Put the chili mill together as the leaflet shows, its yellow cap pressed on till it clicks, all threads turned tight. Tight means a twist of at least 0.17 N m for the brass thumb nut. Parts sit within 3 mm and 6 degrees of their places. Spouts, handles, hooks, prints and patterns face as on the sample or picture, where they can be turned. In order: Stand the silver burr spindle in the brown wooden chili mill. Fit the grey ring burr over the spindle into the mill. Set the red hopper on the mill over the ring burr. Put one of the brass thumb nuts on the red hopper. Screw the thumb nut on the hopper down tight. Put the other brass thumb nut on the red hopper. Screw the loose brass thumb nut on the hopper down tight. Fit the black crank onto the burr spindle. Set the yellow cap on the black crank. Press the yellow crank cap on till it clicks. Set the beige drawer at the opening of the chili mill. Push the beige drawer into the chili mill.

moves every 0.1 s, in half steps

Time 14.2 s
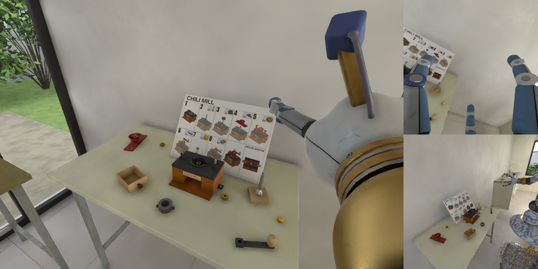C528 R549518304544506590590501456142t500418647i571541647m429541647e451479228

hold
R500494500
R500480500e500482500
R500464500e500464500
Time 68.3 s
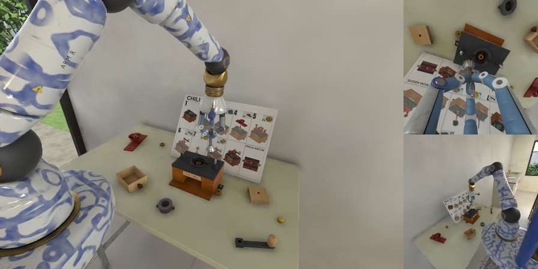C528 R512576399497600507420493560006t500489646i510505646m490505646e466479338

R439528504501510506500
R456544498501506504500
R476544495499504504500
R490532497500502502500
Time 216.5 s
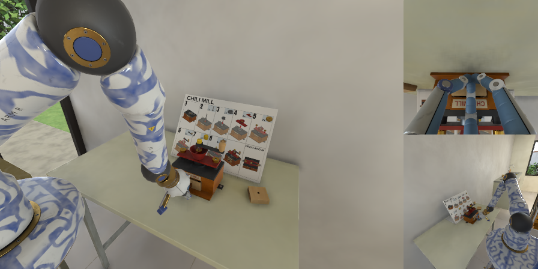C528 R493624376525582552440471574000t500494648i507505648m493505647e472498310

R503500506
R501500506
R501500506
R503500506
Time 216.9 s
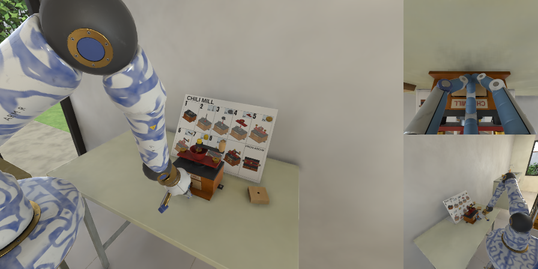C528 R494624378525582552440471574000t500494647i506505647m493505647e472498312

R503500506
R503500506t500504498
R503500506i494497497
R503500506
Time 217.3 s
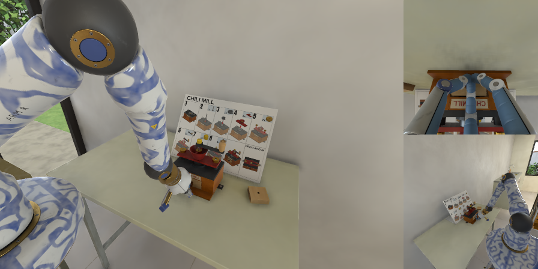C528 R494624379525582552440471574000t500494647i507504647m494504646e472499312

R503500504
R500500500m503498498
Rt500504497
Rm503498498
hold
Rt500504498m503499498
hold
Ri495497497
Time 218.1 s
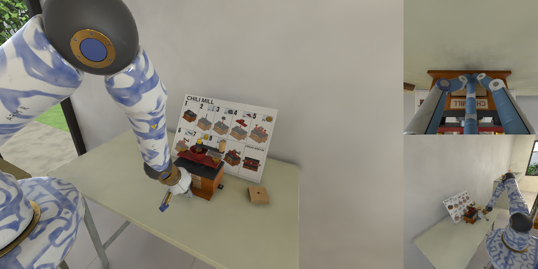C528 R494624378525582552440471574000t500493647i506504647m494504646e472499312

R497494490496500499500t500496500i501501499m497503500
R491488477490502499500t500480501i516509501m484510502
R484476468484502500500t500471500i526515500m475515501
R482464465480504499500t500473499i524514499m477513500
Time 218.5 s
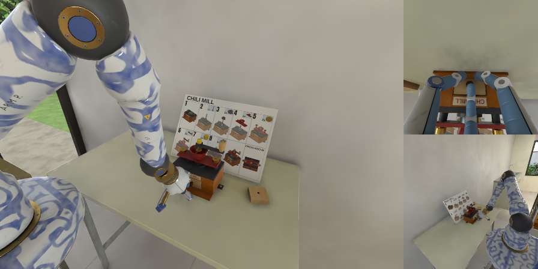C528 R492622374526585547441476577029t500476648i518511648m481512647e467493315

R486450470476504499500t500485499i515509499
R489438478474504501500
R490430483474506501500t500499500
R492432485474506501500i501500500m499500500
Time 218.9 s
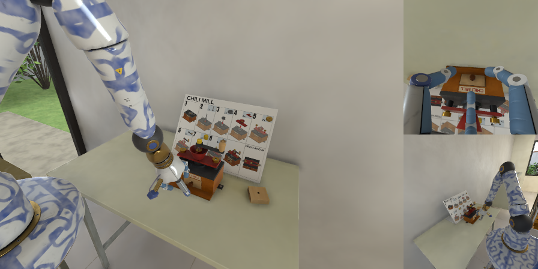C528 R489609368527591530443490582061t500461647i533520647m467520646e449477325

R493444489480504499500
R497460494486502500500t500501500i500499500m500499500
R499480496
hold
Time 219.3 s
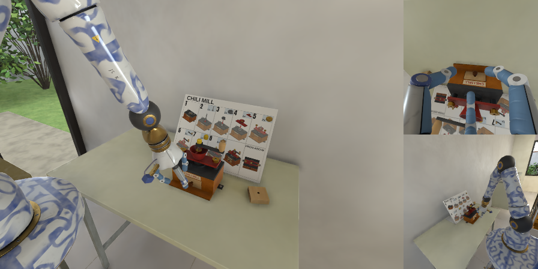C528 R488600366527594520444499583061t500462647i533519647m467519646e436471330

hold
hold
hold
hold
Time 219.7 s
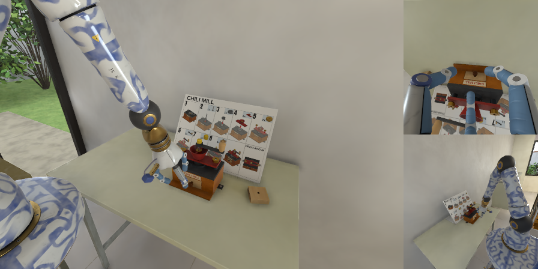C528 R488600366527594520444499583061t500462647i533519647m467519646e436471330

hold
hold
hold
hold
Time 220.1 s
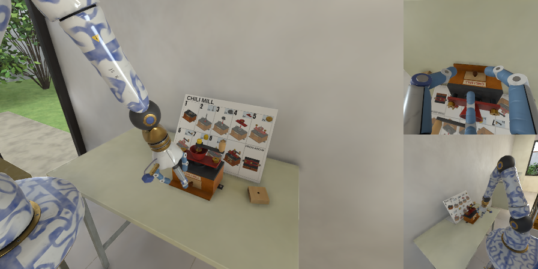C528 R488600366527594519444499583061t500462647i533519647m467519646e436471330

done
